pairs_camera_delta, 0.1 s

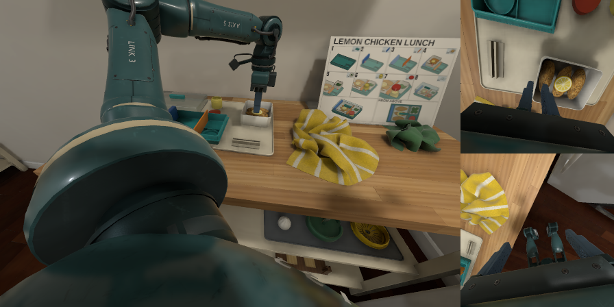R 337 -16 129, 0 74 67, 53 57 -63, 110. L 94 -160 536, -1 75 66, 24 -64 73, 17. Base. Head 58 42. Camera 322, 0 -74 -67

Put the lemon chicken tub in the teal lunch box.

L: position x=-2 y=+4 z=+3 rotation rx=+0.5 ry=+0.3 rz=-0.4 grip=-3 | base forward=+0 left=+0 turn_left=+0.0
